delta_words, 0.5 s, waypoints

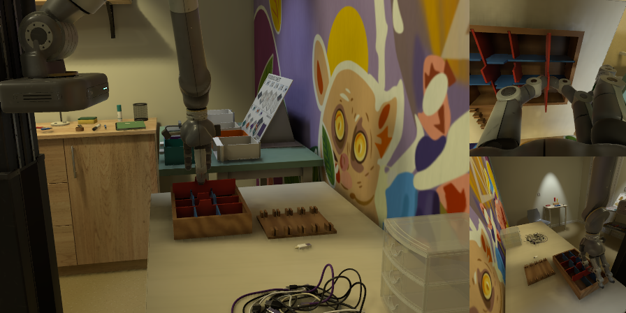R -110 381 1326, 1 100 9, -15 -9 98, 0, tips 0 -11 175, 30 103 173, 0 9 177, -30 99 175. Camera 482, -1 24 97, 100 2 0

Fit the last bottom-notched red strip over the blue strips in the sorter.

R right 1 down 13 tipaway 0t500523487i500506497m500463477r500500500
